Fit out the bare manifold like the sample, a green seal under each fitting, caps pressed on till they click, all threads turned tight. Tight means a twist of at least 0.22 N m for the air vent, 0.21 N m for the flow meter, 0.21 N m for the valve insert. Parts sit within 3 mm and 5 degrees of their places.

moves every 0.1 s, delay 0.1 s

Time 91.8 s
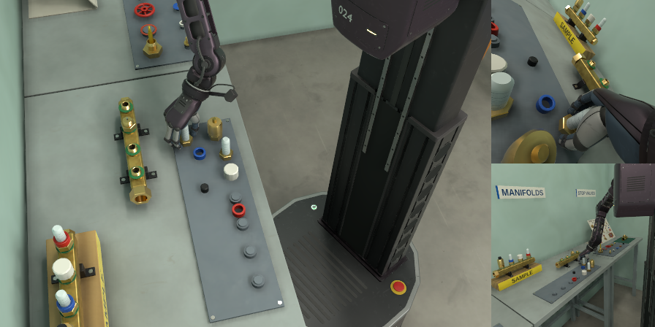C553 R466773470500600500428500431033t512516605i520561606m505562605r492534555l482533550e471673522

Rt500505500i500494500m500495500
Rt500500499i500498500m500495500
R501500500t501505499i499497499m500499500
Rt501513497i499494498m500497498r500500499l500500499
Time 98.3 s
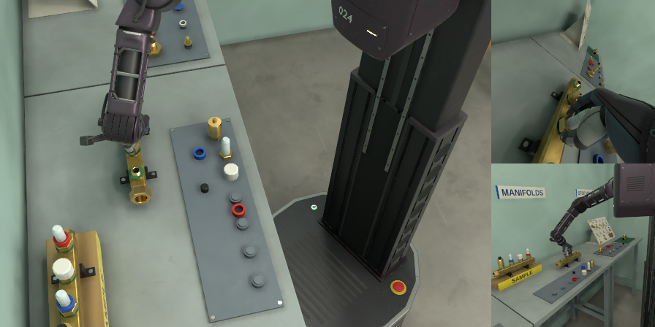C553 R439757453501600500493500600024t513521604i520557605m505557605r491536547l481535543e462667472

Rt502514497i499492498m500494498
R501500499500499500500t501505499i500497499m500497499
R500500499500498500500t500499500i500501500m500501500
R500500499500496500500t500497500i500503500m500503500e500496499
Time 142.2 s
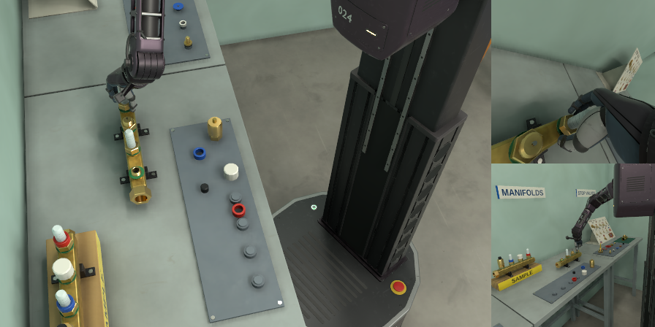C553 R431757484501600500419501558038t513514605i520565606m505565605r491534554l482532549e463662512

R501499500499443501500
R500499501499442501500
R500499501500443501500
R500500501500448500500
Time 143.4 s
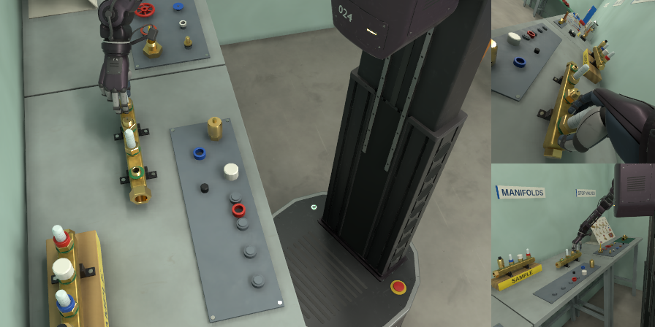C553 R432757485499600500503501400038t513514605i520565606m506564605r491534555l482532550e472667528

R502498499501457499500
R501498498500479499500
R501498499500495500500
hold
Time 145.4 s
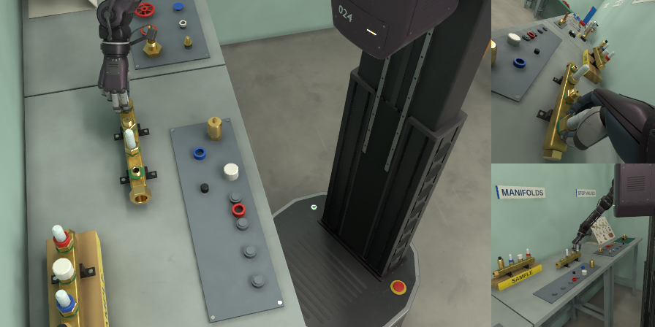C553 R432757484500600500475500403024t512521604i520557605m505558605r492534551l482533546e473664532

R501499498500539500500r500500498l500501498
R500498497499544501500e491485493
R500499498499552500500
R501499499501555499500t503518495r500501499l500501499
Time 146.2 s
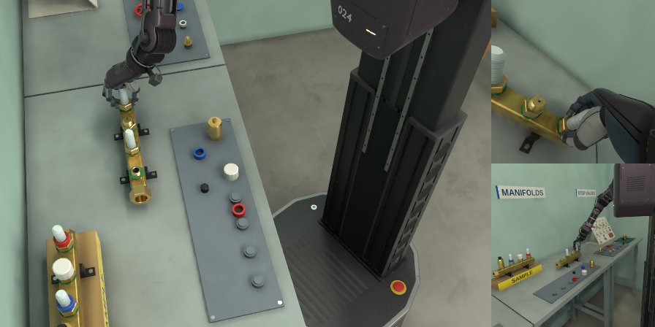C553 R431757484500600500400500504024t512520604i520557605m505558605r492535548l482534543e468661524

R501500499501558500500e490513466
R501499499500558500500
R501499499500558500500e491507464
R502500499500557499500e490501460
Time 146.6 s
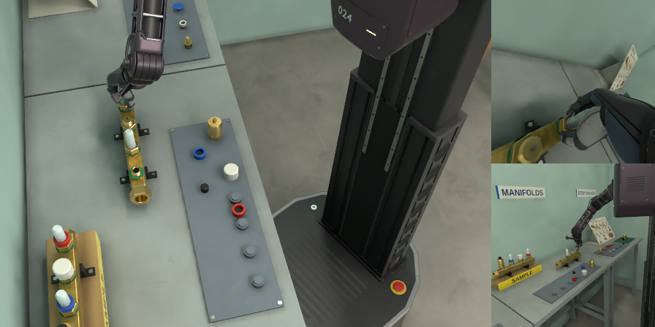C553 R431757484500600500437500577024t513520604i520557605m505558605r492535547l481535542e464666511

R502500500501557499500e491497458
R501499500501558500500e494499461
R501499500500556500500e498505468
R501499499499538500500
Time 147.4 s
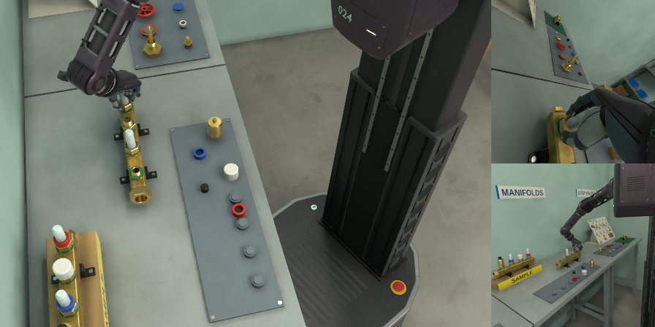C553 R431757485500600500548500588024t512521604i520557605m505558605r492535547l481535542e461668490

R501499499500499500500t504515496i499492498m500492497r500501500
R501499499500498500500t501506499i499497499m500497499
R501499499500495500500t500499500i500501500m500501500r500499500
R501499499500490500500t499497500i500503500m500503500r500499500
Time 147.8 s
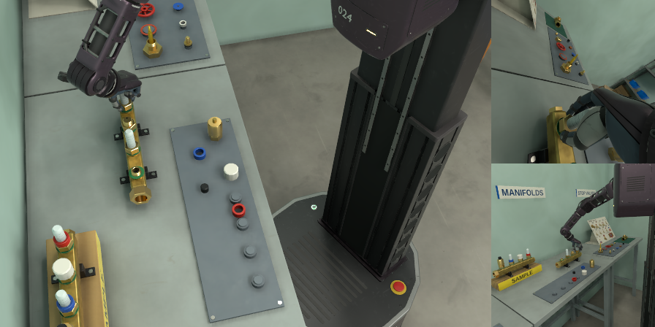C553 R431757484500600500545500589025t512520604i520558605m506559605r492536547l482535542e461667490

R501499500500473500500t499495500i500504500m500504500e496487505
R501500500500454500500t500494500i500505500m500505500r500499503l500499503
R502499500500445500500t500496500i500504500l500499502e497484519
R502499500499443500500t501498500m500502500l501498504e501493530
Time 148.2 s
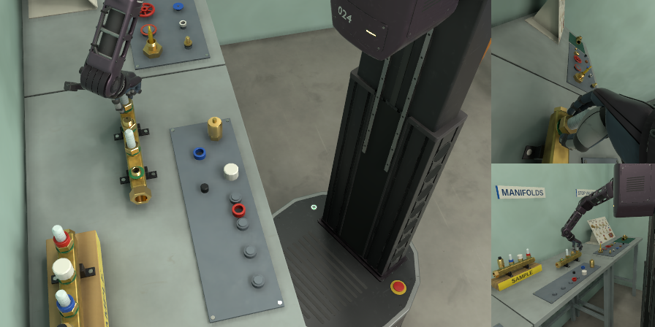C553 R431757484500600500509500600034t512516604i520562605m505563605r492535548l481535543e459663492

R502500500499442500500r500500505l500499502e507502542
R502500499499443500500l501498503e511504546
R501499499500442501500e514503547
R500499499500442501500r500500502l501499502
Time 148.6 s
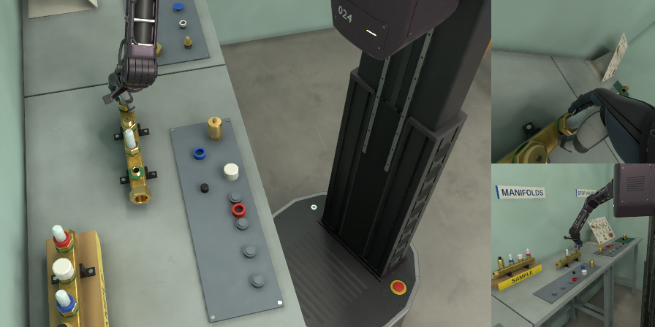C553 R432757484501600500425501567038t512514604i520565605m505565605r492534554l482533547e463662512

R501499500500443501500e516495541
R501499500499442501500l500500501
R500499501499442501500
R500499501500444500500
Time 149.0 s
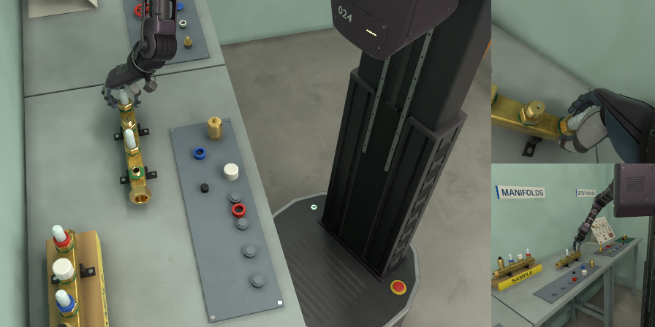C553 R432757484500600500400500499038t513514604i520565605m505565605r492534555l483532549e467660524

R501500501500451500500l500501501
R501500501500458500500
R500500501500461500500
R500499501500462500500
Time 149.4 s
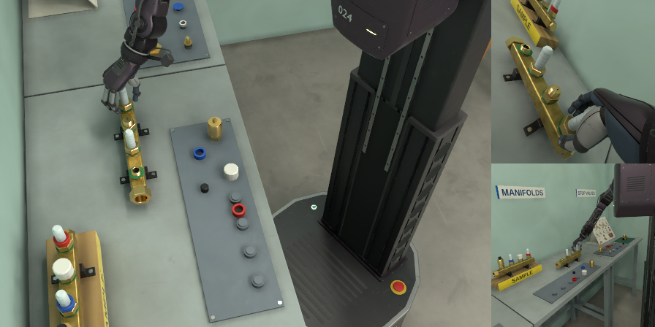C553 R432757484500600500431500428038t513514604i520565605m505565605r492534555l482533550e472660531

R500499502500462500500
R501499501500460500500
R501499499500454500500
R501499497500448500500
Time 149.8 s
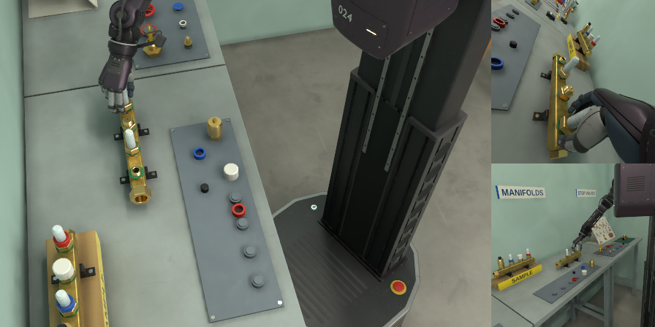C553 R432757485500600501482501402038t513514604i520565605m505565605r492534555l482533550e473666530

R501499498500443500500
R500499499500447499500
R501498498500466499500
R501498498500487500500
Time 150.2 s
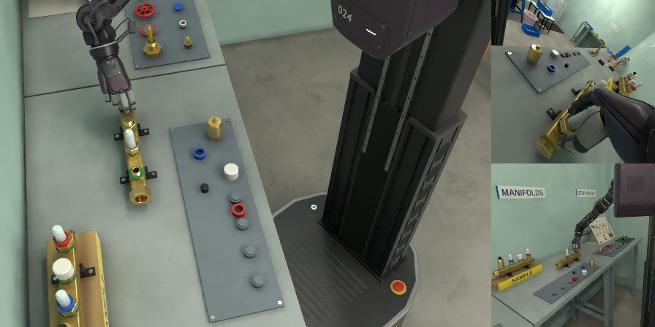C553 R432758485499600500549500413038t513514604i520565605m505565605r492534555l482533550e468673517

hold
hold
hold
R501499498
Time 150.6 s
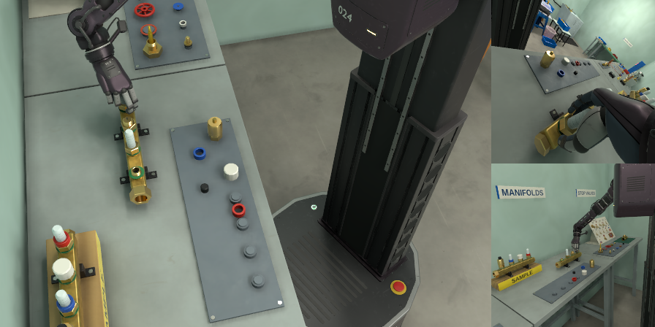C553 R432757485499600500559500419038t513514604i520565605m505565605r492534555l482533550e468674513

R501499498500501500500t500505500i500495500m500495500
R502499499500502500500
R502499500500502500500t500505500i500495500m500495500
R501499500500502500500t500504500i500495500m500495500
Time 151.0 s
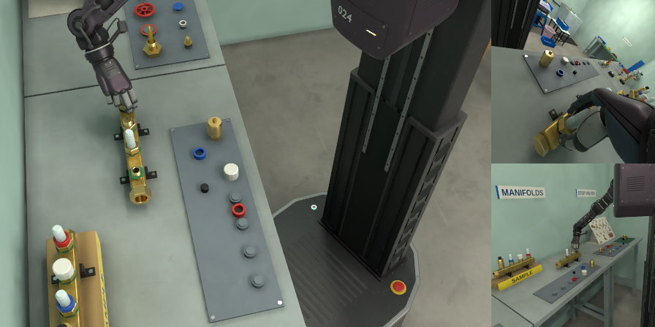C553 R432757484500600500557500418030t513518604i520560605m505561605r492534555l482533550e468674514

R501499500500503500500t500504500i500495500m500495500
Rt500499500i500499500m500499500
R501500500500502500500t501506499i499497499m500497499
R501500500500502500500t501514497i499494498m499493497r500500497l500500498
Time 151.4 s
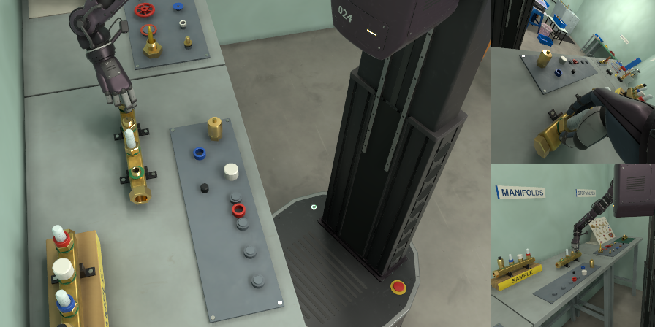C553 R432757484500600500555500416027t512519605i520558606m506559606r492534555l482533550e468674514

R501500500501515500500t502518495i499491497m499491496
R501500499501536500500l501500498
R501499499500551501500t502518495i499491498m500490497r500500498l501500498
R501499500499557501500r499500498
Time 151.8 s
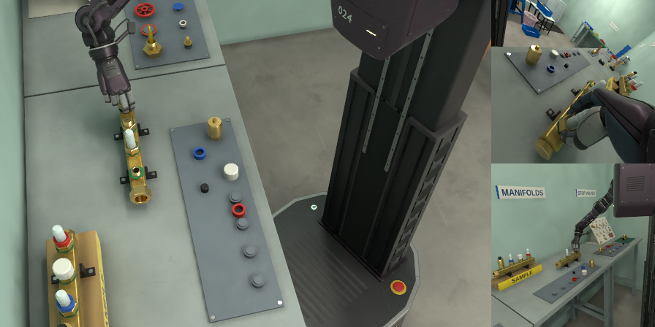C553 R432758484500600501533501406024t513521604i520557605m505558605r492534553l482533548e470672521

R501499500499554500500r499500498l500500498
R501499499500544500500r500500498l500500498
R501499499500536500500
R501499497499535500500t502517495r500501498l500500498
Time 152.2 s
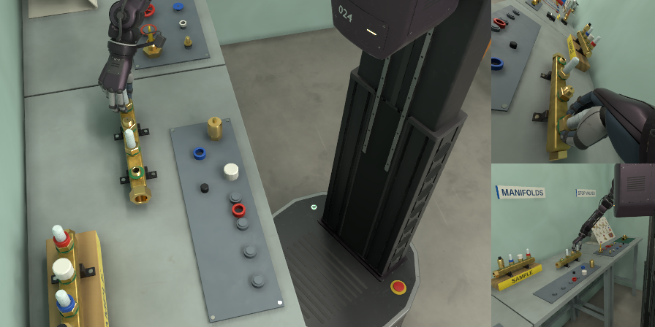C553 R432757484500600501455501410024t512521604i520557605m506558605r492534550l482533545e473662533

R500499497499543500500e489485490
R500499498500552500500
R501500500502557499500
R501500500501557499500t503519495r500501499l500501499e490505481
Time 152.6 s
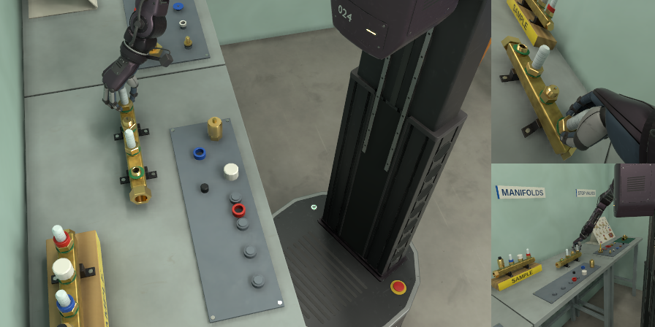C553 R431757484500600499414499449024t512520604i520556605m506557605r492535548l482533544e470659530

R501500500501558500500
R501499499501558500500
R501499499500558500500e489513468
R501500499500558500500
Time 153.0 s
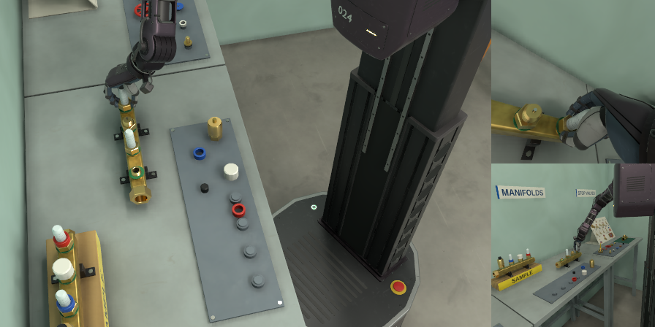C553 R431757484500600500404500528024t512520604i520556605m506557605r492536548l482534543e466662520

R501500499501558500500e491511464
R502500499500558499500e491506463
R502500499500558499500e491500460
R501500499500557499500e493500461
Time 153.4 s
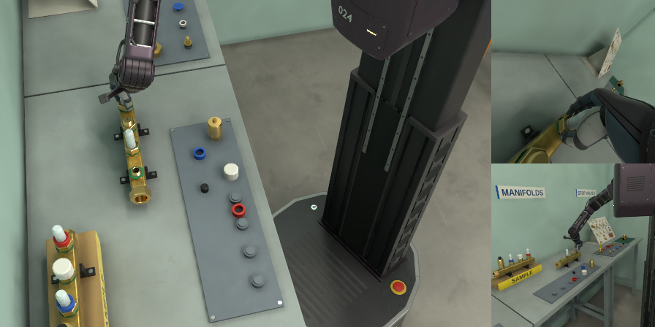C553 R431758485500600500457500590024t513520604i520556605m506557605r492536548l482534543e462666506

R501500500500558500500e496503464
R501499499500554500500
R501499499500534500500e502508485
hold
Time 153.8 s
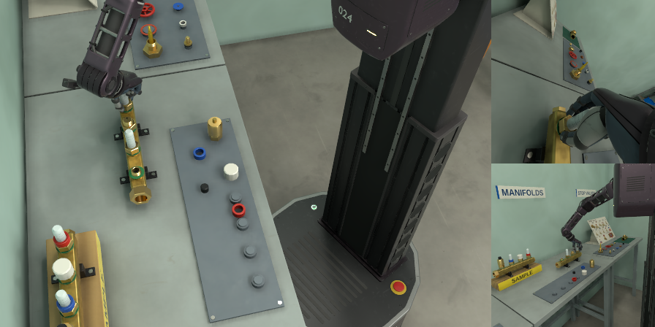C553 R431757485500600500543500590024t512521604i520557605m506558606r492536548l482534543e461668491

R501499499500502500500
hold
hold
R501500499500499500500t503514496i499493498m499492497l500501500
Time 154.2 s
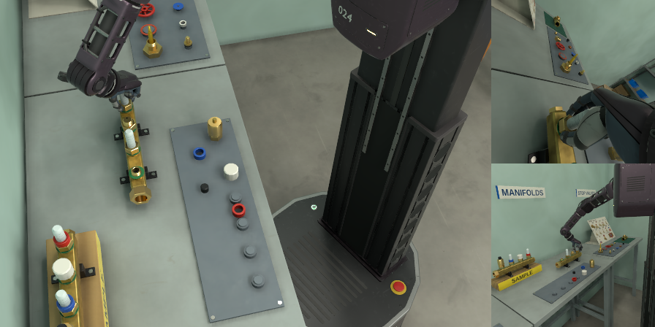C553 R431757485500600500547500588024t512521604i520557605m506558606r492536548l482534543e461668490

R501500499500498500500t501505499i500498499m500497499
R501499499499495500500t500499500i500501500m500501500l500499500
R501499499499490500500t500497500i500503500m500503500l500499500
R501500500500474500500t499495500i500504500m500505500
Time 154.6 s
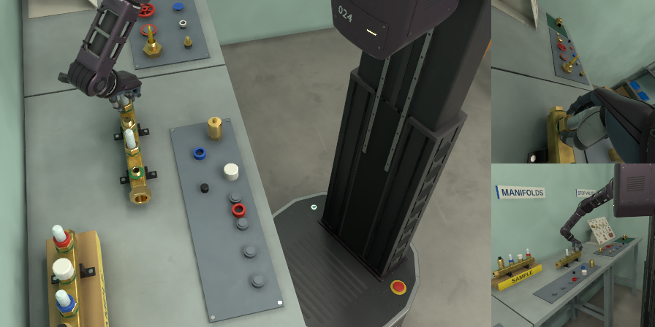C553 R431757484501600499543500590027t512519604i520559605m506559606r492536548l482534543e461667491

R501500500500458501500t500494500i500506500m500506500r500500501l501499503
R501499500500450501500t500496500m500504500r500498505e496482514
R502499499500447500500i500502500m500501500l501499505e499488521
R503499499500447499500r500499503e503496531
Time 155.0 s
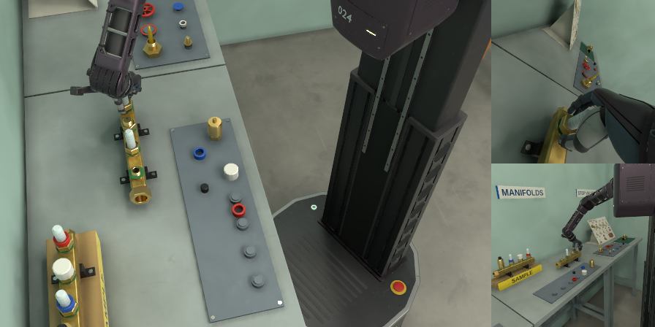C553 R431758484500600500484500599038t512514604i520565605m506565606r492534551l482533546e459661497

R502500499500447500500r500500502l500500502e509503542
R501499499499447501500r500500502l500500501e512503544
R500499500499446501500l500500501e513500542
R501499500500447501500r500500502l500500501e514497539
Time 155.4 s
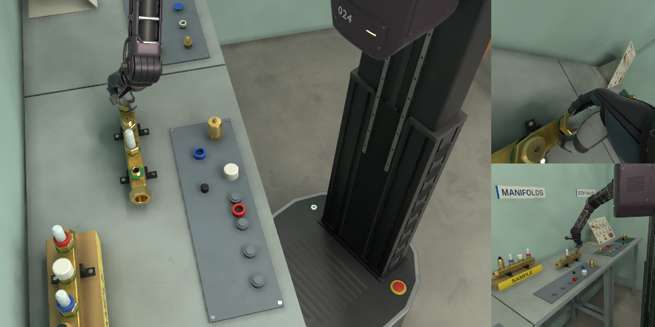C553 R432758484501600500425501566038t512514604i520565605m506565606r492534553l482532548e462662510

R501499500500448501500
R501499500499447501500l500500501
R501500500499447500500
R500500501500447500500
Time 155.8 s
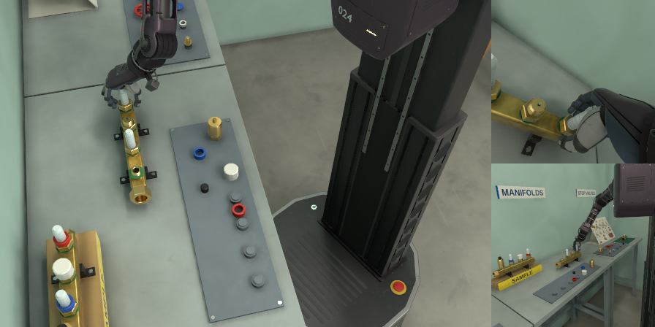C553 R432757484500600500400500495038t512514604i520565605m506565606r492534555l482532550e467660524

R499499500500447501500
R500499500500451500500
R501500502500455499500
R500500503500455500500
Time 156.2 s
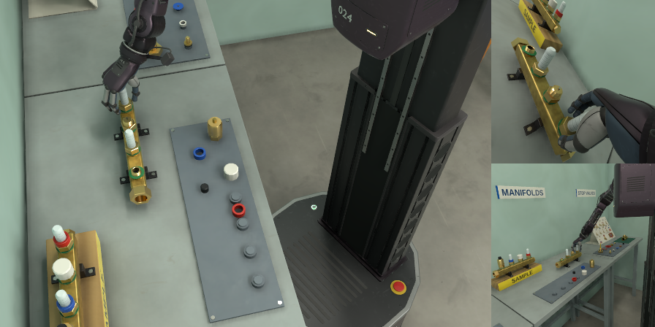C553 R432757483500600500431500428038t512514604i520565605m506565606r492534555l482532550e471659531

R500499503501451501500
R500499500500449500500e493518480
R500499498499448499500
R500499498499458499500
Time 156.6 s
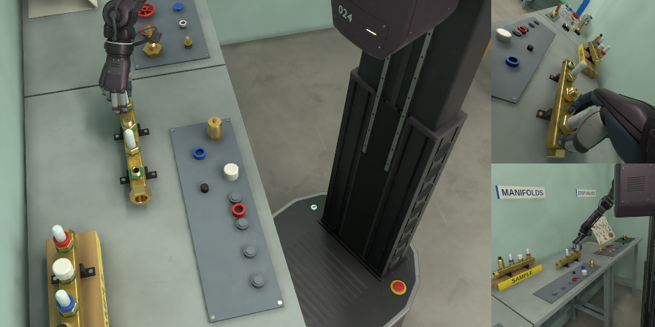C553 R432758485499600501493501400038t512514604i520565605m506565606r492534555l482532550e472667529

R501499498500479500500
hold
hold
hold
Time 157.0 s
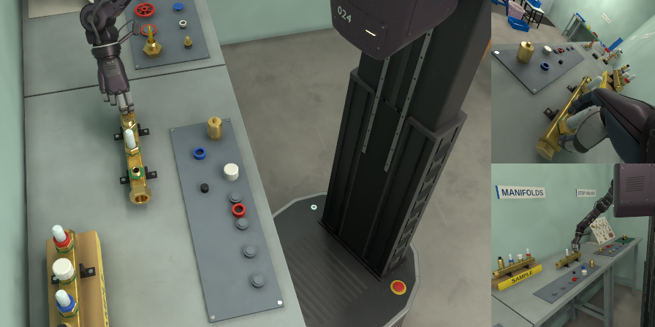C553 R432758484499600500531500405038t512514604i520565605m506565606r492534555l482532550e470671522

R501499499
Rt500505500i500495500m500494499
R501499499500501500500
R501499499500502500500t500505500i500495500m500494500
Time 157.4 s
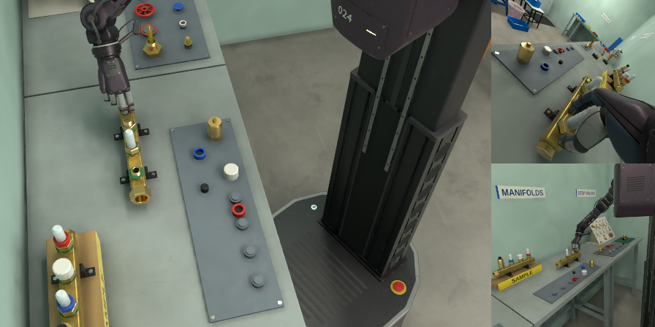C553 R432758484499600500531500405036t512515604i520563605m506563606r492534555l482532550e470671522

R501500500500503500500t500504500i500495500m500495500
Rt500499500i500495500m500501500
R502499500500502500500i500495500
R502499500500503500500t501506499i499498499m500496499
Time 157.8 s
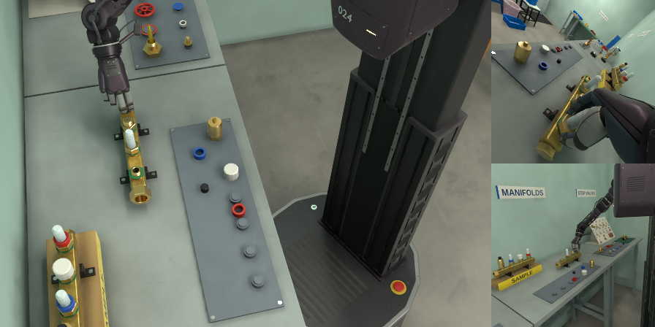C553 R432758484500600500528500404027t512518605i521557606m506559606r492534555l482532550e470671522

R501500500500503500500t502516497i498493498m499491498r500500498l501501498
R501500500500506500500t502517496m499491497
R501499499501522500500t502517496i499491498m499491497r500500497
R501499499501541500500t503518495i499490497m500491497l500500498
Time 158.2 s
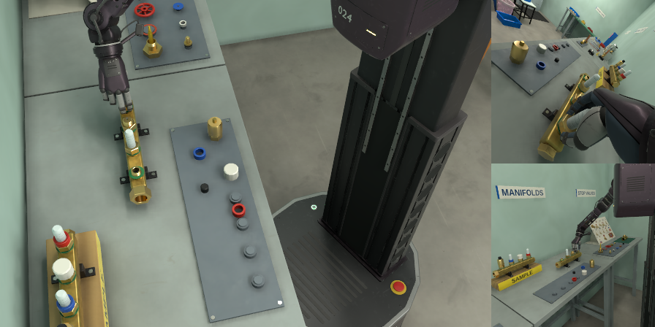C553 R432758484500600500519500402024t512520604i520556605m505557605r492534554l483533548e471669526

R501499499500550500500r500500498
R502499499500550500500t503519494r500500498l500500498
R502499498500544500500t503522493i498489496m500490496r500500498l500500498
R501499498499536501500t504524492i498487495m500488495r500500498
